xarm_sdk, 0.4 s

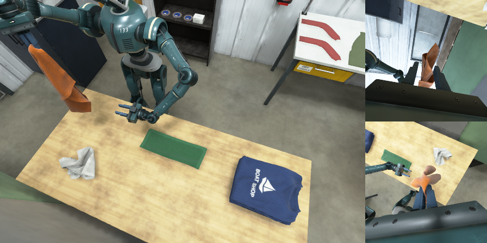R 488 -91 1445, 23 25 -94, 63 -77 -5, 6. L 456 122 1050, 11 -99 4, 99 11 0, 38. Base. Camera 835 686 1936, -43 -19 -88, -35 93 -3
right.set_servo_cartesian([488.1, -91.4, 1445.1, -176.9, -19.8, 38.2])
right.set_gripper_position(43)
left.set_servo_cartesian([455.7, 122.2, 1050.3, -4.2, 87.8, -88.0])
left.set_gripper_position(296)
base.move(0.0, 0.0, 0.0)

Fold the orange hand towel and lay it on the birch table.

right.set_servo_cartesian([488.0, -91.3, 1445.3, -176.8, -19.9, 38.2])
right.set_gripper_position(39)
left.set_servo_cartesian([455.6, 122.4, 1050.5, -4.7, 87.9, -88.5])
base.move(0.0, 0.1, 0.0)
